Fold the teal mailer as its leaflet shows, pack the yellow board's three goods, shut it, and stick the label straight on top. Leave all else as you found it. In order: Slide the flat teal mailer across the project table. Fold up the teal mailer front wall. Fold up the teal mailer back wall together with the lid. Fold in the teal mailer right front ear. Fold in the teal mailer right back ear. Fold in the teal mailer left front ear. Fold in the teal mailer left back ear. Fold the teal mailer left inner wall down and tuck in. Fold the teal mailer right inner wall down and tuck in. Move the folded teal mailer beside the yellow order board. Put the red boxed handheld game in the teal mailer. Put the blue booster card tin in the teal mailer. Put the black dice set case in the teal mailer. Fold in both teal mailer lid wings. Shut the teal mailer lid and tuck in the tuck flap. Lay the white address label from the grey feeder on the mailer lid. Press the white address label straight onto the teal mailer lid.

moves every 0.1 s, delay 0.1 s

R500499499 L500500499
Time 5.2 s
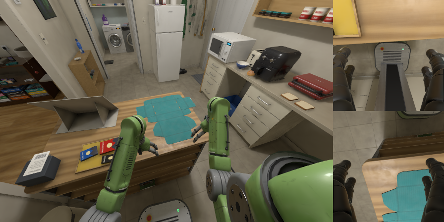C546 R564649343500600500402500479126t518426647i518574647m482574647r482426647e554613272 L474649314500600500598500521126t518574647i518426647m482426647r482574647e458614244 E489546

E491501
E470503
E438505
E405508
E377511
E358513
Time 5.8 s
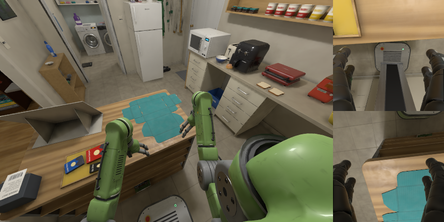C547 R532648355500600500411500454126t518426647i518574647m482574647r482426647e542613284 L453648303500600500589500546126t518574647i518426647m482426647r482574647e456613231 E473547

L500499499 E352513
E358512
E376511
E405508
E441505
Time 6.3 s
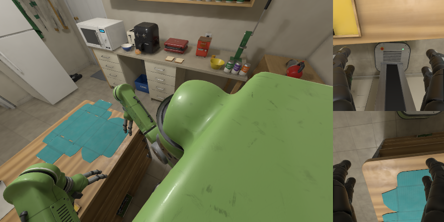C551 R443647342500600500465500406126t518426647i518574647m482574647r482426647e498612295 L419647250500600500535500594126t518574647i518426647m482426647r482574647e469612199 E431551

hold
hold
hold
hold
hold
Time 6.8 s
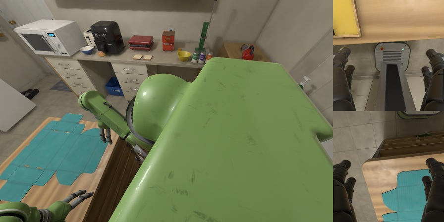C552 R427647331500600500479500402126t518426647i518574647m482574647r482426647e488612293 L417647237500600500521500598126t518574647i518426647m482426647r482574647e474612194 E423552

hold
E502500
E514500
E538499
E571497
E604495
E631493
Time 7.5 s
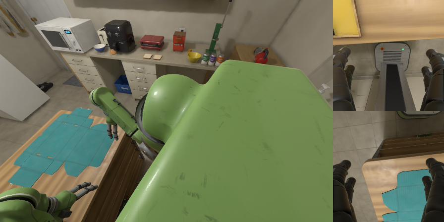C551 R446647343500600500462500407126t518426647i518574647m482574647r482426647e499612295 L419647253500600500538500592126t518574647i518426647m482426647r482574647e468612200 E433551

E648493
E653492
E648493
E631493
E603495
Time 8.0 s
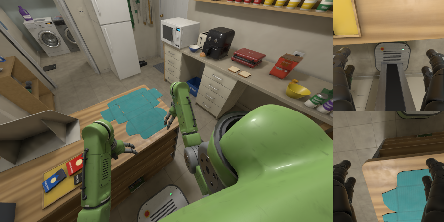C549 R540648353500600500408500460126t518426647i518574647m482574647r482426647e545612282 L458648307500600500592500540126t518574647i518426647m482426647r482574647e456613235 E477549

E568497
hold
hold
hold
hold
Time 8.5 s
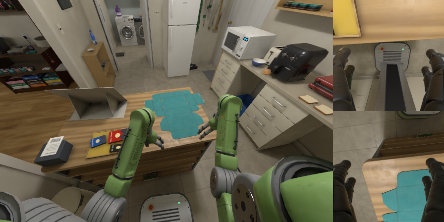C548 R575648338500600500401500489126t518426647i518574647m482574647r482426647e558613268 L482648318500600500599500511126t518574647i518426647m482426647r482574647e459613250 E494548

hold
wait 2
B500498501
B500493503
B499485507
B499476510
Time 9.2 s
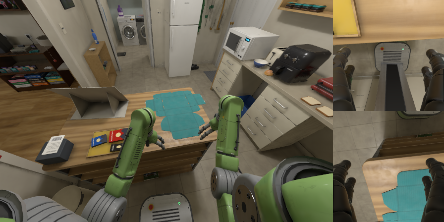C548 R575648337501600500401501489126t518426647i518574647m482574647r482426647e560613268 L483648318500600500599500511126t518574647i518426647m482426647r482574647e461613250 E494548

B499469514
R504501499 B498462516
B498456519
B498450522
B498446524
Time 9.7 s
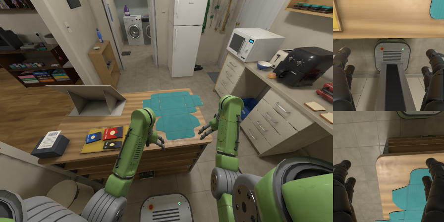C548 R575648337500600500401500489126t518426647i518574647m482574647r482426647e558613268 L483648318500600500599500511126t518574647i518426647m482426647r482574647e460613250 E494548

B498442526
B498438527
B498436528
B498435529
B499434529
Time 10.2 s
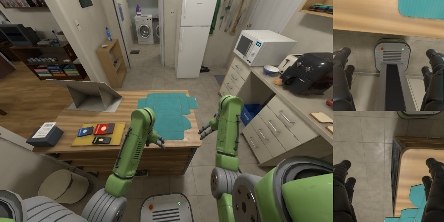C548 R575648338500600500401500489126t518426647i518574647m482574647r482426647e558613268 L482648318500600500599500511126t518574647i518426647m482426647r482574647e459613250 E494548

B498434529
B498435528
B498438527
B498442526
B498446524
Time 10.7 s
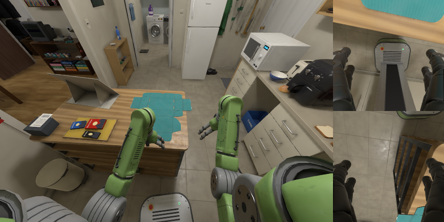C548 R574648337500600500401500489126t518426647i518574647m482574647r482426647e557613268 L482648318500600500599500511126t518574647i518426647m482426647r482574647e459613250 E494548

B498451522
B499457519
B499463516
B499469513
B499477511
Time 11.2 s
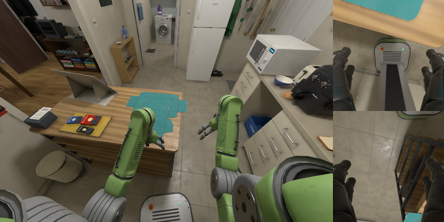C548 R574648337500600500401500489126t518426647i518574647m482574647r482426647e557613267 L482648318500600500599500511126t518574647i518426647m482426647r482574647e458613250 E494548

B499485507
B499493503
B500496503
B500493509
B499486517
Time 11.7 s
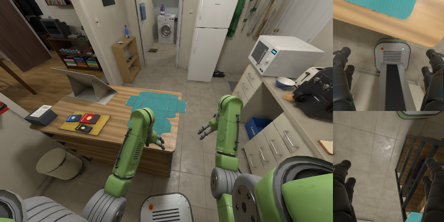C548 R575648337500600500401500489126t518426647i518574647m482574647r482426647e559613268 L483648318500600500599500511126t518574647i518426647m482426647r482574647e460613250 E494548

B499479525
B499472532
B499465540
B499459547
B500455553
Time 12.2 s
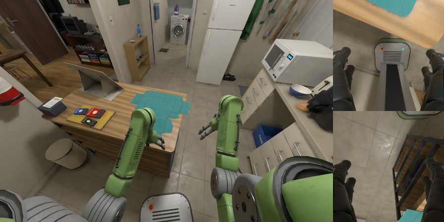C548 R575648337500600500401500489126t518426647i518574647m482574647r482426647e558613268 L483648318500600500599500511126t518574647i518426647m482426647r482574647e460613250 E494548

B500450559
B500446564
B501441569
B501438572
B501436575
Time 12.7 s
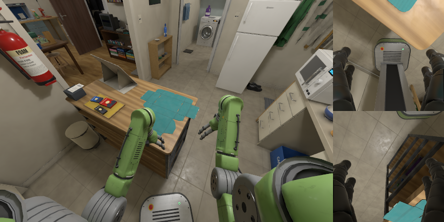C548 R575648338500600500401500489126t518426647i518574647m482574647r482426647e559613268 L483648318500600500599500511126t518574647i518426647m482426647r482574647e460613250 E494548

B501435577
B501433579
L499500500 B501433579
B501434578
B501435576
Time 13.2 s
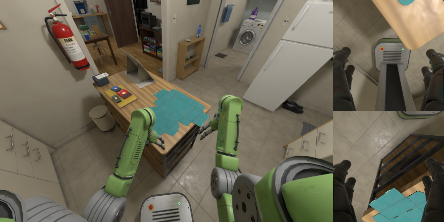C548 R575648338500600500401500489126t518426647i518574647m482574647r482426647e558613268 L482648318500600500599500511126t518574647i518426647m482426647r482574647e459613250 E494548

B501437574
B501440571
B500444567
B500448562
B500452556
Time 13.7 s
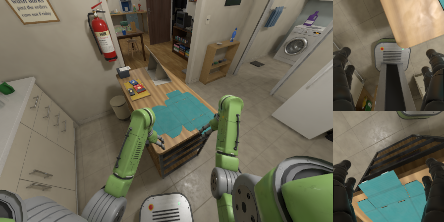C548 R574648337500600500401500489126t518426647i518574647m482574647r482426647e557613268 L482648318500600500599500511126t518574647i518426647m482426647r482574647e459613250 E494548

B499457550
B499462544
B499469537
B500475530
B499481522
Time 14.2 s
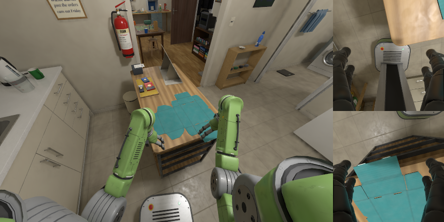C548 R574648337500600500401500489126t518426647i518574647m482574647r482426647e557613268 L482648318500600500599500511126t518574647i518426647m482426647r482574647e458613250 E494548

B499488514
hold
hold
hold
hold
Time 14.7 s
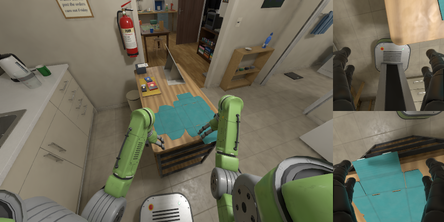C548 R575648337500600500401500489126t518426647i518574647m482574647r482426647e558613268 L482648318500600500599500511126t518574647i518426647m482426647r482574647e459613250 E494548

hold
hold
B500499501
B500495502
B499489505
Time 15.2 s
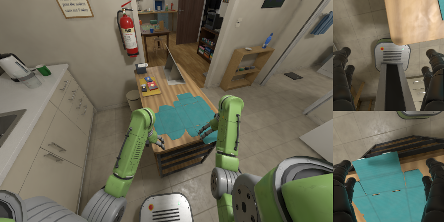C548 R575648337500600500401500489126t518426647i518574647m482574647r482426647e558613268 L483648318500600500599500511126t518574647i518426647m482426647r482574647e460613250 E494548

B499483508
B499478511
B499472513
B498467516
B498462519
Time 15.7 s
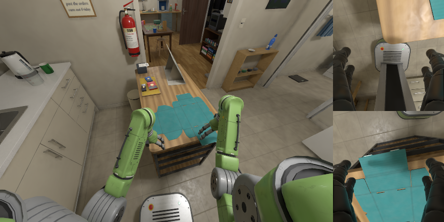C548 R575648337500600500401500489126t518426647i518574647m482574647r482426647e559613267 L483648318500600500599500511126t518574647i518426647m482426647r482574647e460613250 E494548

B498457521
B498452522
B498449524
B498445527
B498442528
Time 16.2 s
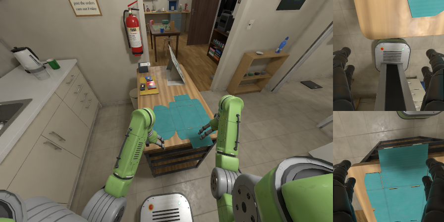C548 R575648338500600500401500489126t518426647i518574647m482574647r482426647e558613268 L483648318500600500599500511126t518574647i518426647m482426647r482574647e460613250 E494548

B498438530
B498436531
B498435531
B498433532
B498431533
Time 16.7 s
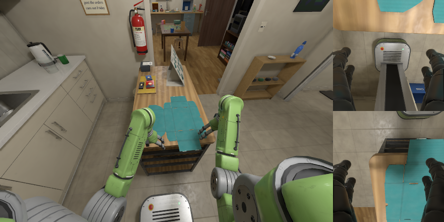C548 R575648338500600500401500489126t518426647i518574647m482574647r482426647e558613268 L482648318500600500599500511126t518574647i518426647m482426647r482574647e459613250 E494548

B498431533
B498431533
B498431533
B498432533
B498434532
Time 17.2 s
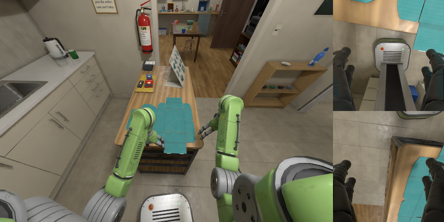C548 R575648338500600500401500489126t518426647i518574647m482574647r482426647e558613268 L482648318500600500599500511126t518574647i518426647m482426647r482574647e459613250 E494548

B498436531
B498438530
B498441529
B498444527
B498448525
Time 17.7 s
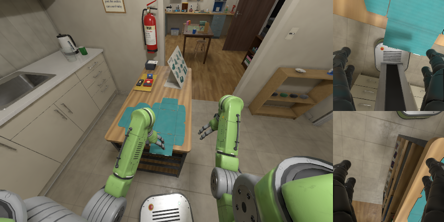C548 R575648337500600500401500489126t518426647i518574647m482574647r482426647e558613268 L482648318500600500599500511126t518574647i518426647m482426647r482574647e459613250 E494548

B498452523
B498456521
B498461519
B499466516
B499471514
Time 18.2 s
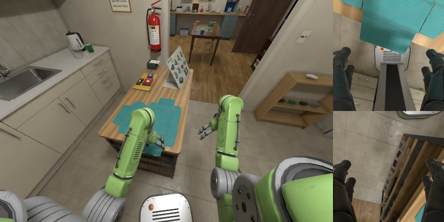C548 R574648337500600500401500489126t518426647i518574647m482574647r482426647e557613268 L482648318500600500599500511126t518574647i518426647m482426647r482574647e458613250 E494548

B499476511
B499482509
B499487506
B499493503
B500497502
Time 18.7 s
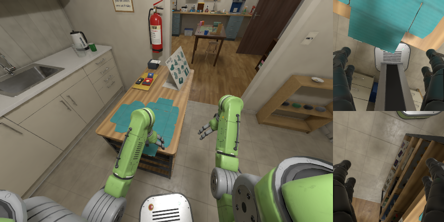C548 R574648337500600500401500489126t518426647i518574647m482574647r482426647e557613267 L482648318500600500599500511126t518574647i518426647m482426647r482574647e458613250 E494548

B500496504
B500491508
B499486513
B499480517
B499475521
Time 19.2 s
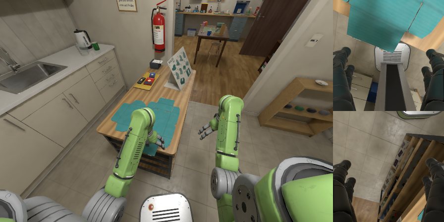C548 R575648337500600500401500489126t518426647i518574647m482574647r482426647e559613267 L483648318500600500599500511126t518574647i518426647m482426647r482574647e460613250 E494548

B499470525
B499466529
B499462533
B499458537
B498455540
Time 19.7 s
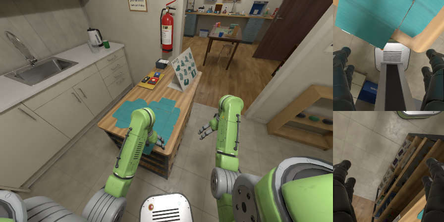C548 R575648337500600500401500489126t518426647i518574647m482574647r482426647e559613268 L483648318500600500599500511126t518574647i518426647m482426647r482574647e460613250 E494548

B498450544
B499447546
B499443549
B499441552
B499439554
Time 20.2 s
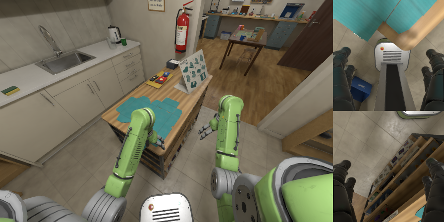C548 R575648338500600500401500489126t518426647i518574647m482574647r482426647e558613268 L483648318500600500599500511126t518574647i518426647m482426647r482574647e460613250 E494548

B500437555
B500434557
B499433558
B499431560
B499431560
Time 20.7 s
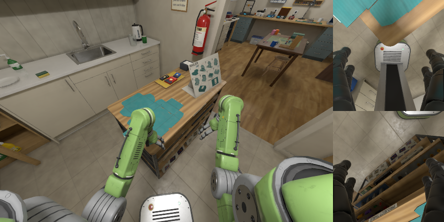C548 R575648338500600500401500489126t518426647i518574647m482574647r482426647e558613268 L483648318500600500599500511126t518574647i518426647m482426647r482574647e460613250 E494548

B500431560
B500431560
B500431560
B499432559
B499434558
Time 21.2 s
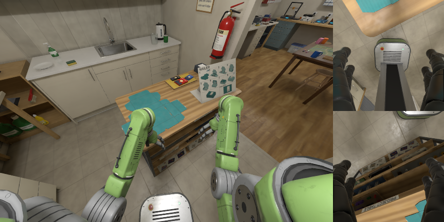C548 R575648338500600500401500489126t518426647i518574647m482574647r482426647e558613268 L482648318500600500599500511126t518574647i518426647m482426647r482574647e459613250 E494548

B499435557
B500437555
B499439553
B499441551
B499445548
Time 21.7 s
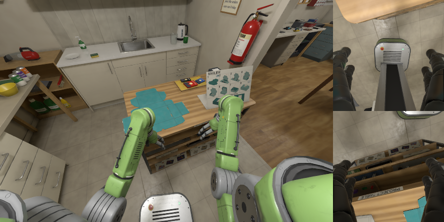C548 R575648337500600500401500489126t518426647i518574647m482574647r482426647e558613268 L482648318500600500599500511126t518574647i518426647m482426647r482574647e459613250 E494548

B499448546
B499452543
B499455539
B499459535
B498463532
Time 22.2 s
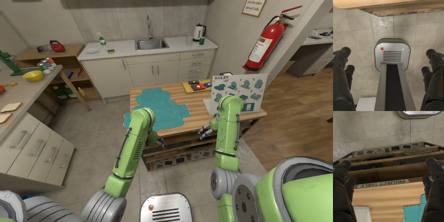C548 R574648337500600500401500489126t518426647i518574647m482574647r482426647e558613268 L482648318500600500599500511126t518574647i518426647m482426647r482574647e459613250 E494548

B499467529
B499472524
B499477520
B499483515
B499487511
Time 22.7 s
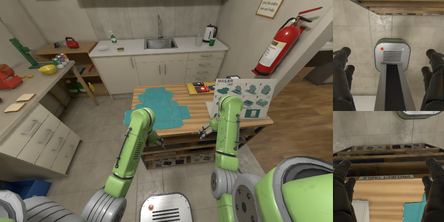C548 R574648337500600500401500489126t518426647i518574647m482574647r482426647e557613267 L482648318500600500599500511126t518574647i518426647m482426647r482574647e458613250 E494548

B500492507
hold
hold
hold
hold
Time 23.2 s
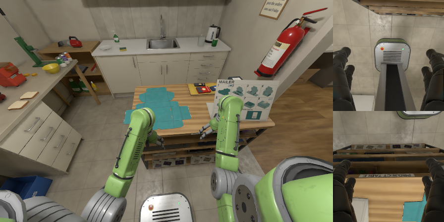C548 R575648337500600500401500489126t518426647i518574647m482574647r482426647e558613267 L482648318500600500599500511126t518574647i518426647m482426647r482574647e459613250 E494548

hold
hold
hold
L497500501501499501500
L492501504502498503500
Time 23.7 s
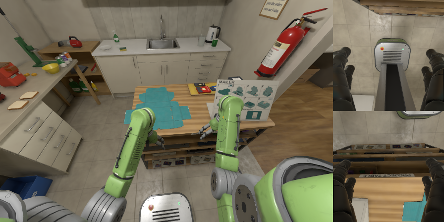C548 R575648337500600500401500489126t518426647i518574647m482574647r482426647e558613268 L482648318499600500599501511126t518574647i518426647m482426647r482574647e459613250 E494548

L487501507503497505500
L483501510504496507500
L479501512505494509500e500501502
L474501515507493512500e500501502
L470499519509492513500e500501502
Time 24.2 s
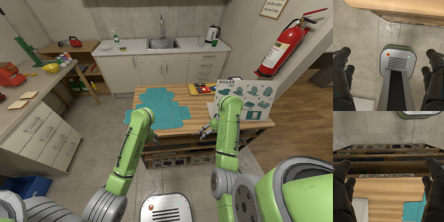C548 R575648337500600500401500489126t518426647i518574647m482574647r482426647e558613267 L472649324485599507597514521126t518574647i518426647m482426647r482574647e459614251 E494548

L467497522511491515500e501502503
L463494524513491516500e501503504
L460490526515491518500e501503504
L458486529517490519500e501503505
L458481531519491520500e501504506
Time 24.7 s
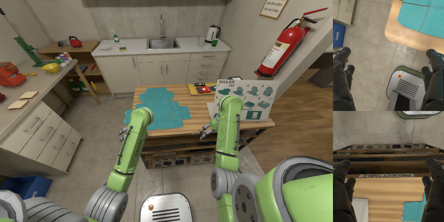C548 R575648337500600500401500489126t518426647i518574647m482574647r482426647e558613267 L451645338454586523584533542126t518574647i518426647m482426647r482574647e460614253 E494548

L459475533521492520500e501505506
L461469534523494520500
L464463536525495521500e500505506
L469459537527498521500e500503506
Re500499501 L476455537528501520500e500505505
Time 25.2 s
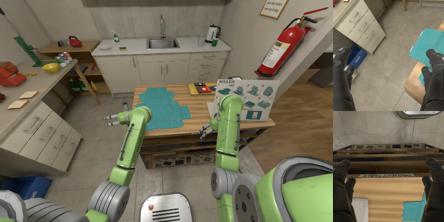C548 R575647337500600500401500489126t518426647i518574647m482574647r482426647e558612267 L431627358426550544565538566126t518574647i518426647m482426647r482574647e460616258 E494548

Re500498500 L484452538529505519500e500507506
L492450539529509519500
L502451539528513518500e499504507
L512454538526516517500e499502507
Re500499501 L522459538523520515500e499504508
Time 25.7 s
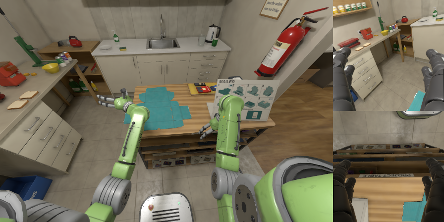C548 R575647337500600500401500489126t518426647i518574647m482574647r482426647e558612267 L428601379427498568566525571126t518574647i518426647m482426647r482574647e460618262 E494548

L531466537519524514500
L539474537515528512500e498504509
L545484535511530510500e497501509
Re500499501 L549494532506532508500e497502510
L551503530502533506500
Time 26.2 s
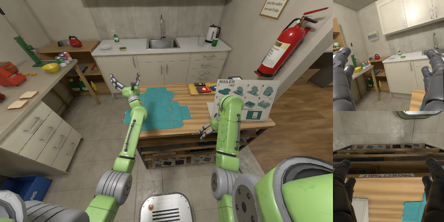C548 R575647337500600500401500489126t518426647i518574647m482574647r482426647e558611267 L450588400469468590588525540126t518574647i518426647m482426647r482574647e459619268 E494548

L550510527497532503500e497501514
L546517525492531501500
Re501503502 L542524522487530499500e496495517
L536527518483527497500e495495519
L527530515478523496500
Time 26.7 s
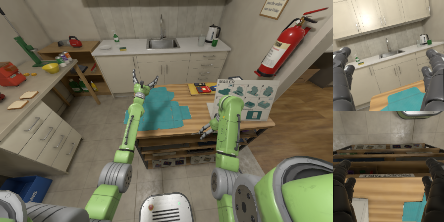C548 R575647337500600500401500489126t518426647i518574647m482574647r482426647e558612267 L475598413519483597596525486126t518574647i518426647m482426647r482574647e458619276 E494548

L518531513475518495500
L509530509474514495500
L501530506472509495500
L493530504471505496500
L486528501471501497500
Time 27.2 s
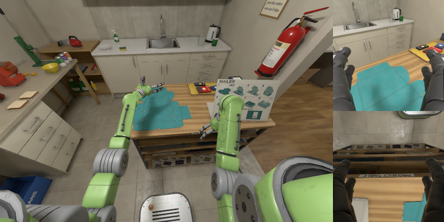C548 R575647337500600500401500489126t518426647i518574647m482574647r482426647e558612267 L479616418540524589591502459126t518574647i518426647m482426647r482574647e455604285 E494548

L480526498472497498500
L477523495474494499500
L474520493475491499500
L472517492477490500500
L471514491479489501500
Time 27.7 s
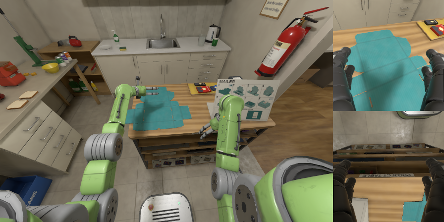C548 R575647337500600500401500489126t518426647i518574647m482574647r482426647e558612267 L467629416532560573595482473126t518574647i518426647m482426647r482574647e452591292 E494548

L471512490481488501500
L472509490483488502500
L474506490486489502500
L476504490488490502500
L479503490490491502500
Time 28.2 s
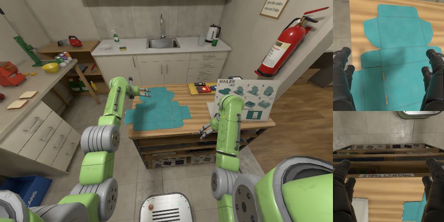C549 R575647337500600500401500489126t518426647i518574647m482574647r482426647e558612267 L452635410518580558598479499126t518574647i518426647m482426647r482574647e449587297 E494548

L483500492492492502500
L488500493494494502500
L492500495496496502500
L496500497
L498499498499499500500
